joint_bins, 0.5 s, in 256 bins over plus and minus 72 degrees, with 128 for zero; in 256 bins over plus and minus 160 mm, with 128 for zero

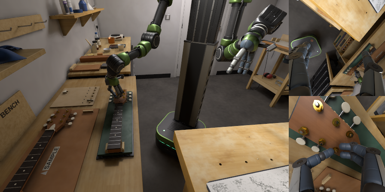R joints -1 30 57 -31 -91 -84, 642 -249 54, 1 15 -99, 9 98 15, 11, tips 0 -15 129, 12 13 130, -12 14 130. L joints 32 -4 141 40 -92 148, 440 324 299, 27 -9 -96, 91 -31 29, 126, tips 0 75 145, 12 -74 147, -12 -74 147. Torso joints 781. Base. Camera 1137 335 557, -67 -49 -56, -58 81 -2

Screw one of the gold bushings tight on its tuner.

133 120 141 162 168 22 22 128 128 128 128 128 128 128 128 128 128 128 128 128 128 128 255 128 128 128 128 128 128 128 128 128 128 128 128 128
